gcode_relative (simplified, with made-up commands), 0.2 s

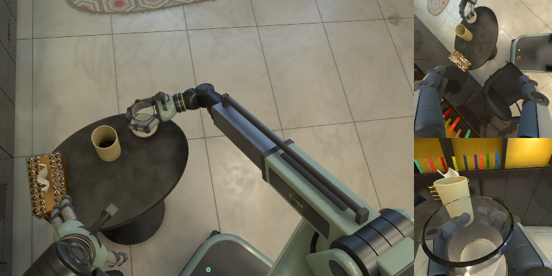R 709 -213 797, 62 74 -24, 76 -65 -1, 14, tips 0 -32 144, 12 -2 144, -12 0 145. L 490 114 1152, 21 -25 -94, -97 5 -23, 126, tips 0 75 145, 12 -74 147, -12 -74 147. Camera 337 112 1880, 12 -36 -93, -80 -58 12

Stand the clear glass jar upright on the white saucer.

T1 G91 G1 X0.1 Y-0.2 Z-5.4 A0.0 B0.0 C0.0 S0.0
